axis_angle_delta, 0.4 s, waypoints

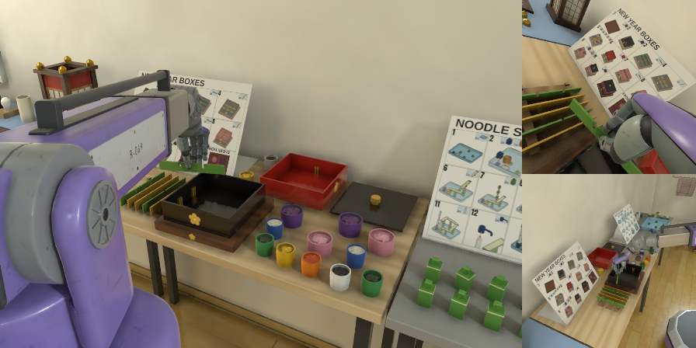R 706 315 128, 0 0 -100, 88 48 0, 0, tips 15 40 122, 20 56 121, 3 53 123, -12 51 119, -27 52 107. Base. Camera -119 -336 619, 79 42 -45, 47 -88 0

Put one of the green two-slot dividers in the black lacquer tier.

position: 0.8 -7.6 -0.7; rotation: -0.03 0.00 -1.00 27.4; thumb: -0.1 1.1 -0.5; index: 0.0 -0.3 -0.1; middle: 0.1 -0.5 -0.2; ring: 0.0 -0.1 0.0; little: 0.0 0.1 0.0
